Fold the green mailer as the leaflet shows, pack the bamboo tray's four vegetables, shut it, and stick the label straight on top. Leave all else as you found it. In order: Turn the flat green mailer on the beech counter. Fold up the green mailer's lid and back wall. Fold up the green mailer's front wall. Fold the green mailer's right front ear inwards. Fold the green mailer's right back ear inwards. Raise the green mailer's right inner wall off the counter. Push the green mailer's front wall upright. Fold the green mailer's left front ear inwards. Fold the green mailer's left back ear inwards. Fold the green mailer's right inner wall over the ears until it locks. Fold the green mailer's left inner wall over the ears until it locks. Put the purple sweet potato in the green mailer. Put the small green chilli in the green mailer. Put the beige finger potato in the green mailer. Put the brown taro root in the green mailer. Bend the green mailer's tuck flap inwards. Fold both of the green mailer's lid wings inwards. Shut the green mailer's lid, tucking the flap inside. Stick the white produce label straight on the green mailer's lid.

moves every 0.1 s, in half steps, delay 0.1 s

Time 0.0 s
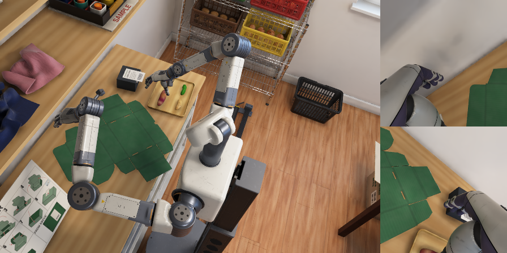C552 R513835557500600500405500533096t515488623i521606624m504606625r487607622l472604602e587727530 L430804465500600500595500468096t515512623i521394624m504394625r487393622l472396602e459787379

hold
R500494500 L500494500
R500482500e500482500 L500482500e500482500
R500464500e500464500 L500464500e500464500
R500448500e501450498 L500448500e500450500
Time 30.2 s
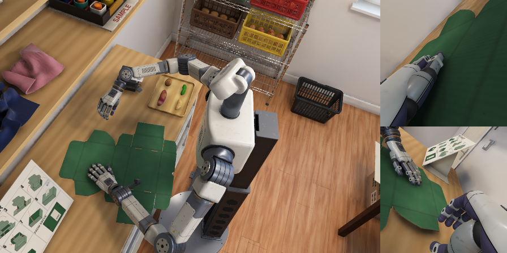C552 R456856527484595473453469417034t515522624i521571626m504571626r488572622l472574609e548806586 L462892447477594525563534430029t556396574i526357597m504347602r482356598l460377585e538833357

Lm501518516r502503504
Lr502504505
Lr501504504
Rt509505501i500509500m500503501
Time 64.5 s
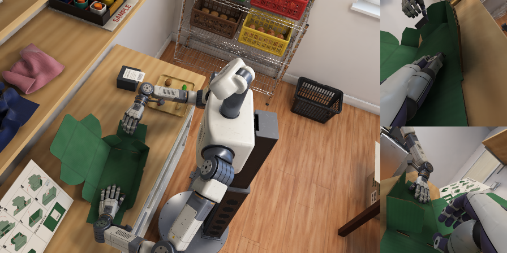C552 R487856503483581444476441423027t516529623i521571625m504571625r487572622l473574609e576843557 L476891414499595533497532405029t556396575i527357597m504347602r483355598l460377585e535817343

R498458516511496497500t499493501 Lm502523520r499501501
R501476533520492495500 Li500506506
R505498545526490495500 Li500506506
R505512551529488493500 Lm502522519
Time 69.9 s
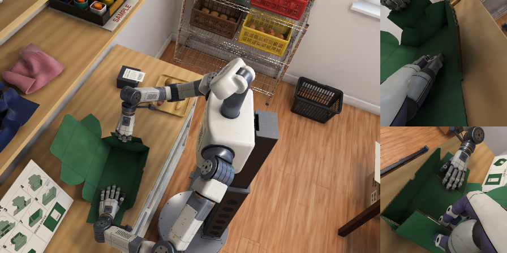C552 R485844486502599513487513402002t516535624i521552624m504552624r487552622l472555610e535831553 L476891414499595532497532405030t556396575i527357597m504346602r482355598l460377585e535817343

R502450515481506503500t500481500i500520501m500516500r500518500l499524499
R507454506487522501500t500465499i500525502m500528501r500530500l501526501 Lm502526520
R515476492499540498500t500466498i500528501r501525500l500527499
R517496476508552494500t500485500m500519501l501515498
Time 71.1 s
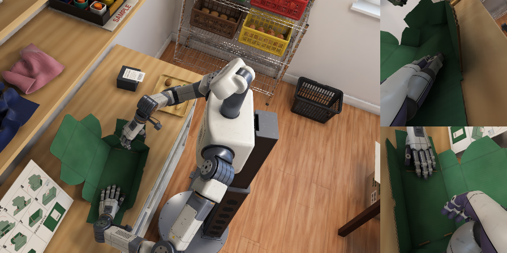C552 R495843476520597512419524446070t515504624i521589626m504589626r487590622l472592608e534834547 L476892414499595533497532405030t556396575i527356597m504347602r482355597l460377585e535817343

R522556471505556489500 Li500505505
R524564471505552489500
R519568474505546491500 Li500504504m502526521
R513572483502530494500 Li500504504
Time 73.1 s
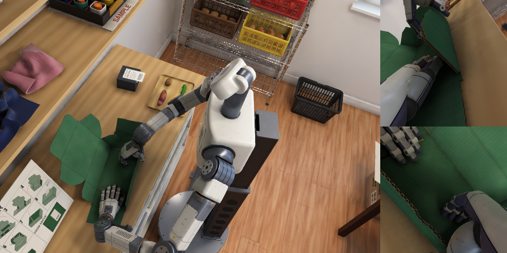C552 R493873470531595504406531488065t515506624i521584625m504587624r487590622l472592608e542841540 L476891414499595532498532405029t556396575i526357598m504347603r482356598l460377585e535817343

Rt500501500i501514499 L503468495i501504504
Ri501516499m500508501 L500452485484504498500i501501501r500499499
Ri501517499 L492450461488504499500i500496497m504520513r500498498
Ri501518499m499508501 L482458427490506499500i499496496m502512507r500498498
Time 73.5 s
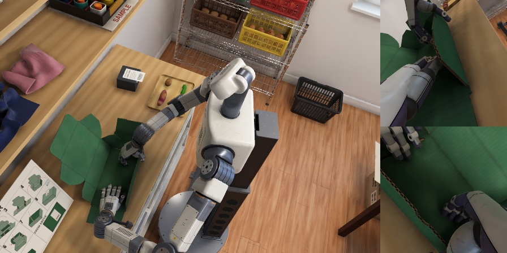C552 R493873470531595504406531488065t515506624i521584625m504587624r487590622l472592608e542841540 L477883411501597526497526403016t556396575i528360600m507370621r483356599l460377585e536811338

Rt500499500i501519499m499509502 L484470398492502500500i499497497m499493496e513456468
Ri501520498 L492484384494496498500i500498497m497480486r500499498e526456464
Ri502521497 L506494384496486499500i500497497m497479485r499498498e540458461
Ri502522497m500509501 L519500383498482499500m498486488r500499499e550458460
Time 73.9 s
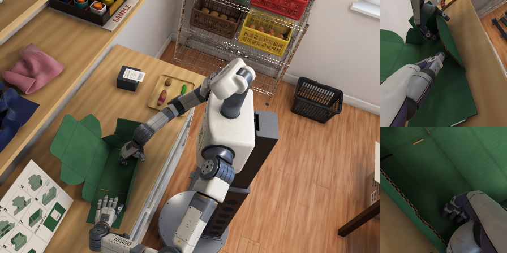C552 R493873470531595504406531488068t515505624i521587626m504588625r487590622l472592608e542841540 L476878390500598522499522402025t556396575i527358599m505356612r483354597l460377585e541802332

Rm500509501 L543504402498478499500m499492492r500501501
Ri501517497 L574508433499478498500i500499498m500495494r500501501
Ri501514497 L601510465499478498500i500500499r500501501
Rt500502500i500507499m500504500r500497500l500497501 L615510481498478499500i500501500m500498498
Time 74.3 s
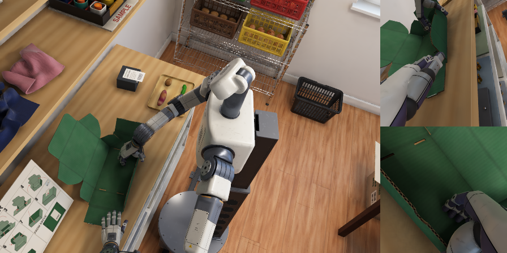C552 R493873469530595503405530488075t515505624i522596625m504592626r487590622l472592608e542841540 L490879376497598521513521403030t556396575i527356596m504348603r482355597l460377585e554791323

Rt500507500i500496501m500499500 L616512494500480500500
Rt500513500i499491501m500496500 L612512505500480500500
Rt500514500i499489502 L587512532501484498500
Rt500508500i499492501 L554510562
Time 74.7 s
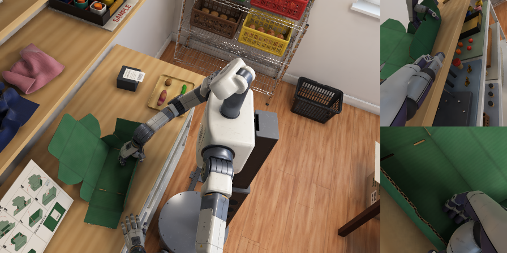C552 R492873469529596503405529488063t515514624i521593625m504589626r487587622l472589609e542841540 L511880377494598520526521406030t556396575i526357597m504346602r482355598l460377585e562776319

R509524505503500488500t500504500i500491501m500496500r500496500l500496500 L512508580
Rt500501500i500492500 L476506581500504500500
Rt500499500i500493501m500498500 L447504566500506500500
Rt500498500i500493501 L432502552500508500500
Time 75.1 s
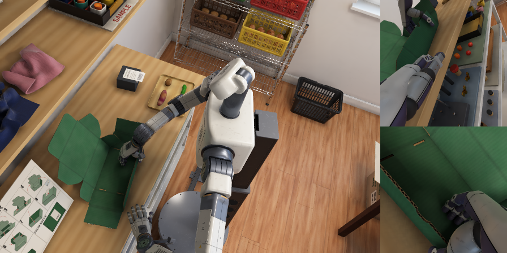C552 R492873469529596503405529488061t515514624i521593625m504586626r487584622l472585609e542841540 L509881392495598520525521406030t556396575i527357597m504346602r482355598l460377585e561784321

R509524505t500498500i500494501m500501500 L424500536501510498500e462554519
L419498526500514500500e453548522
Rt500499500 L415494523500522500500
Ri500495501 L415494525500530500500r499499499
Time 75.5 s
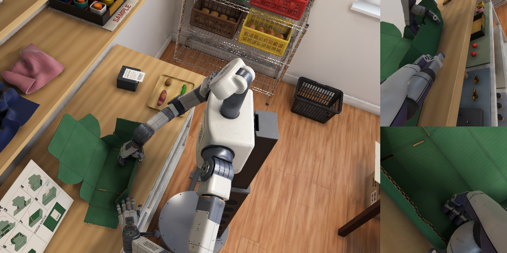C552 R492873469529596503405529488064t515511624i521593625m504587626r487583622l472585609e542841540 L495881397497598521516521404030t556396575i527357597m504346602r484356599l460377585e552794325

L418494534500534500500r498499498
L424496544500536500500m497499498r499500500
L435498555500534500500
L444502568500534500500m498498497
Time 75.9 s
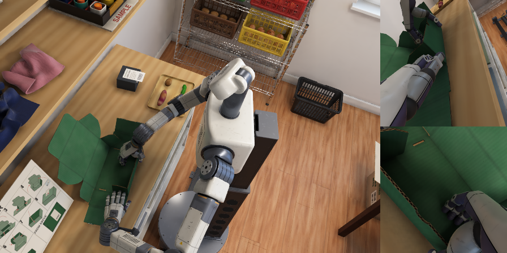C552 R492873469529596503405529488064t515510624i521592625m504587626r487583622l472585609e542841540 L480880404501598521493521403029t556396575i527357597m504348603r482355597l460377585e538805334

L462506573498526499500
L480510573498520499500i500501501e447524550
Rt499500500 L495510559500512500500m501500500
L500506531
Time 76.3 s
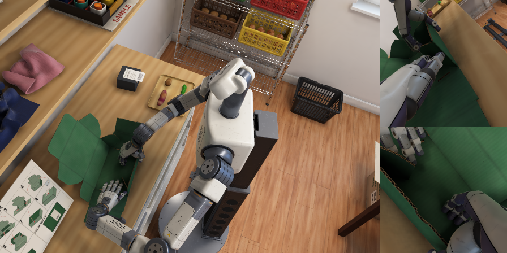C552 R492873469529596503405529488064t515510624i521592625m504587626r487583622l472585609e542841540 L475881417505598520478521405030t558397575i526359598m504347601r482355598l460377585e527811344

L496502499500498500500i501500501
Rt500501500 L491500473500492500500i501499500
L487498463t495498499
Lt498499499i501497497
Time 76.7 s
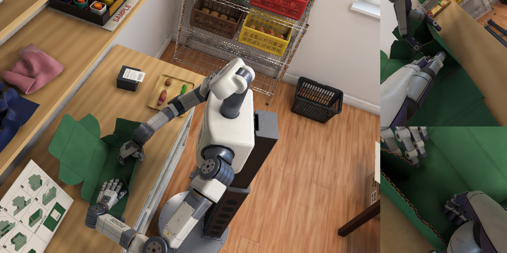C552 R492873470529596502405529488065t515509624i521592625m504587626r487583622l472585609e542841541 L474881414504598521481521404029t556396575i526358599m505347601r482355598l460377585e528810343

L499502502i502497497
L508506531498504499500t501500500
L510506540498506499500
Li500501501
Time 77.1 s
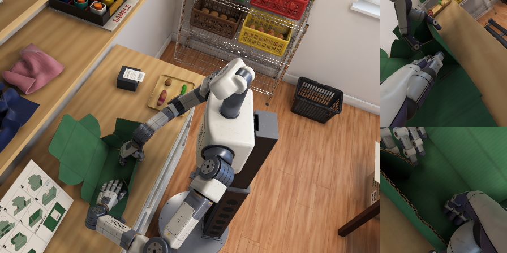C552 R492873469529596503405529488065t515509624i521591625m504587626r487583622l472585609e542841541 L476881418505598520479521404030t556396574i527355596m505347601r482355598l460377585e528811344

L498500491500498500500
L496496453500494500500i500500499
L491492417500488500500i500500499e529472460
L489490394500484500500i500499498e535466454
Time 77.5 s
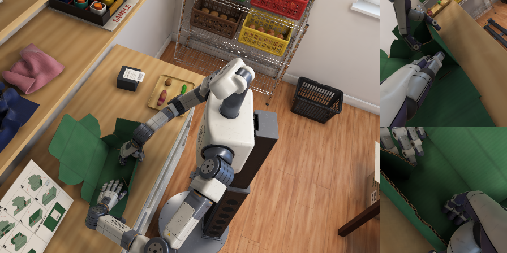C552 R492873469529596502405529488065t515509624i521591625m504587626r487583622l472585609e542841541 L475880411504598521483521404029t556396574i527357597m505347601r482355598l460377585e530809341

L490494383500480500500i500499500e541466455
L491496380500478500500e542470460
L481498387499478502500i500501501
L464500397500482506500
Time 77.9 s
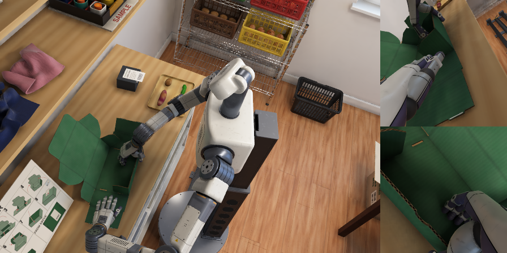C552 R492873469529596502405529488065t515509624i521592625m504587626r487583622l472585609e542841541 L473879388500598521496521402030t556396574i527356596m505347601r482355598l460377585e538803333

L434502420501488513500
L408506448501494521500
L393508482499498529500
L391510504499500535500e449524544
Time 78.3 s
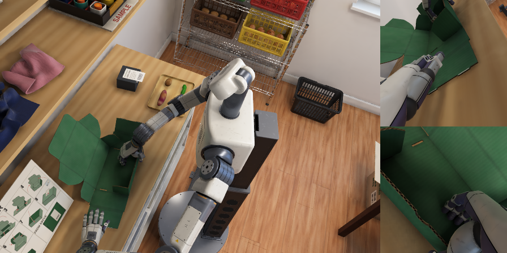C552 R492873469529596503405529488065t515509624i521591625m504587626r487583622l472585609e542841541 L458880376487597521499522402029t556396574i527357597m505347601r482355598l460377585e534806337

L397510520498502539500
L403512530498502539500
L421512547499502535500
L450512569499500527500
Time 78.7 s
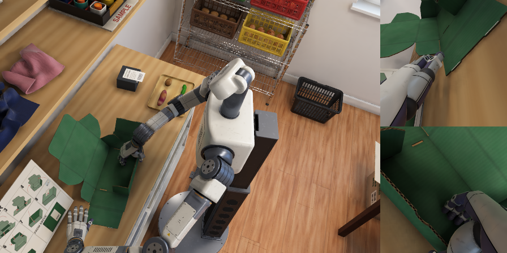C552 R492873469529596503405529488065t515509624i521591625m504587626r487583622l472585609e542841540 L439881381464591521493520402029t556396574i527357597m505347601r482355598l460377585e525811346

L480508584500500516500
L497506586499500510500
L503504565e503506503
L502502538
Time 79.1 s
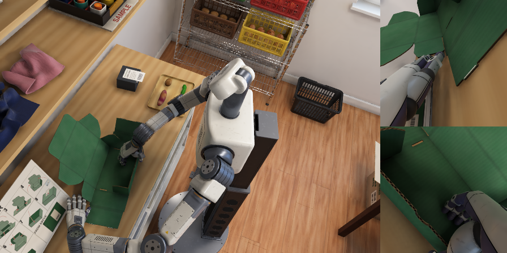C552 R492873469529596503405529488065t515509624i521591625m504587626r487583622l472585609e542841540 L436882397456587520491518402029t556396574i527357597m505347601r482355598l460377585e525815349

hold
Li499500500
hold
hold
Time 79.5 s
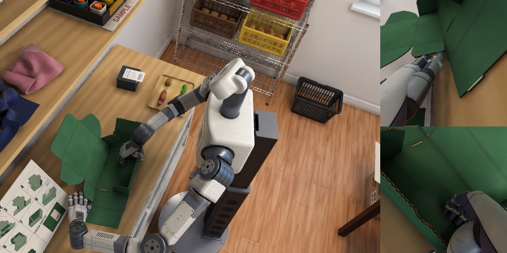C552 R492873469529596503405529488065t515509624i521591625m504587626r487583622l472585609e542841541 L436882398456587521491518402029t556396574i526357597m505347601r482355598l460377585e525814349

hold
L498504499i501499500
hold
L498504501
Li501500500
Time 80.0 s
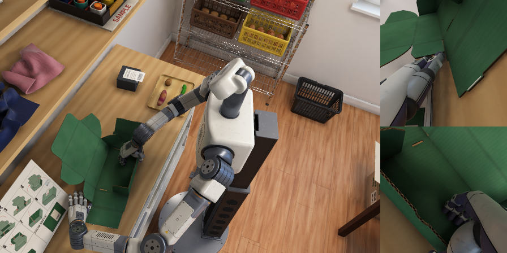C552 R492873469529596503405529488065t515509624i521591625m504587626r487583622l472585609e542841541 L436882398456587521491519402030t556396574i527356597m505347601r482355598l460377585e525815349

Li501499499
hold
L502502501501500498500
L523500500501498488500
L548498498500496477500
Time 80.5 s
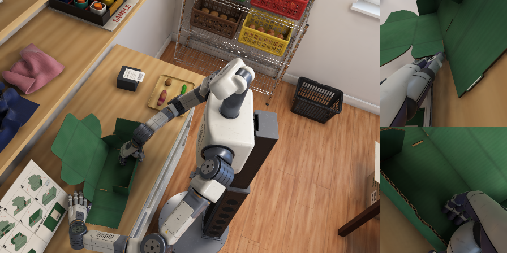C552 R492873469529596503405529488065t515509624i521591625m504587626r487583622l472585609e542841541 L436882398457588521491519402030t556396574i527356597m505347601r482355598l460377585e526814348

L565496499500496469500i500500499
L570496502501494467500i500500499
L569494512503490468500e521474466
L568492523502486469500
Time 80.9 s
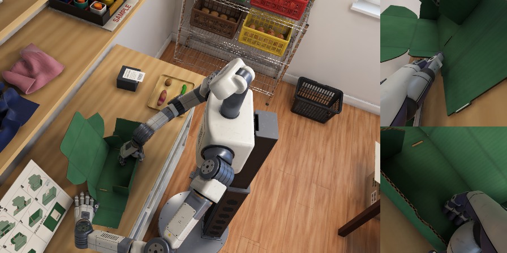C552 R492873469529596502405529488065t515509624i521591625m504587626r487583622l472585609e542841541 L450882398474595520500520402028t556396574i525359600m505347601r482355598l460377585e530810341

L566488530503484472500i502497495
L563488536503482474500i503497494
L556492544503480480500i503497494
L551496555502478484500i502496494m501500501
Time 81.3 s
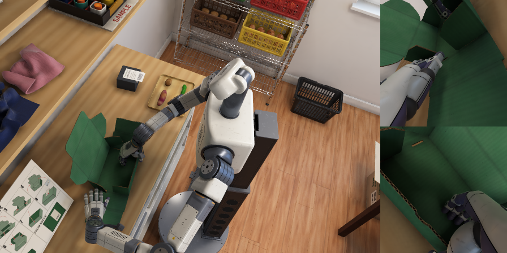C552 R492873469529596503405529488065t515509624i521591625m504587626r487583622l472585609e542841541 L463879404489598519515521403028t556396574i527358599m503348602r482355598l460377585e535806336

L542500565503478488500i500497496
L531502570502480492500m502499499e494494500
L514506572501484496500i499499498e480502513
L501510566501490498500i500498497e472506519
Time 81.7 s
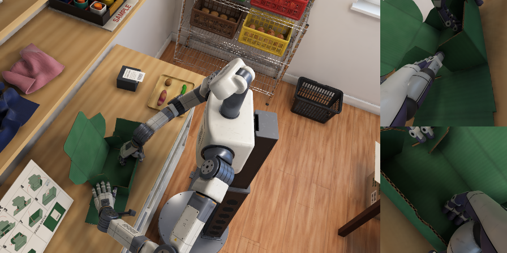C552 R492873469529596503405529488065t515509624i521591625m504587626r487583622l472585609e542841540 L471879417493598520530521407029t556396574i527358599m504347603r482355598l460377585e534805336

L495508542501494498500
L495500517r500499499
L495472495502502501500i500497497m499500500r500499498
L493442486504506501500
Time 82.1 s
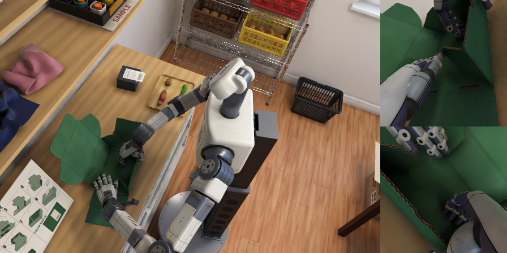C552 R492873469529596502405529488065t515509624i521591625m504587626r487583622l472585609e542841540 L471880424493598520534521408028t555396574i527358599m505347602r482354597l460377585e532805337

L491418479506506500500i500497497r501500500
L489414478508500494500r500501501
L485434477509484484500i500499499
L482456481511470474500
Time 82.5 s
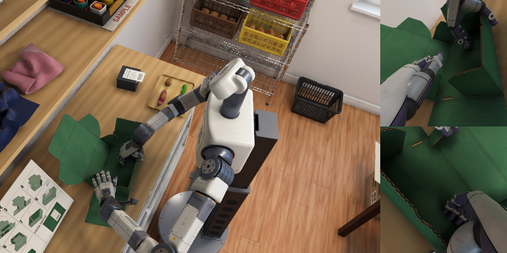C552 R492873469529596502405529488065t515509624i521591625m504587626r487583622l472585609e542841540 L470865420495597524533524409030t556396574i527356597m504347602r482355597l460377585e535799333

L480474480513460468500
L482482483513458468500
L482484483512458470500
L482484483512460470500e503476490
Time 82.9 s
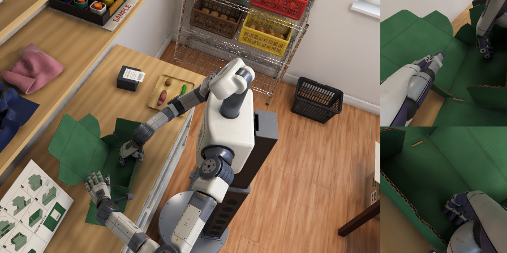C552 R492873469529596503405529488065t515509624i521591625m504587626r487583622l472585609e542841541 L467859417507594533560522423030t556396574i527355595m504347602r482356598l460377585e536795331

L482484483512460470500
L482484483510460470500
L484486483510460470500
L484484483512460470500
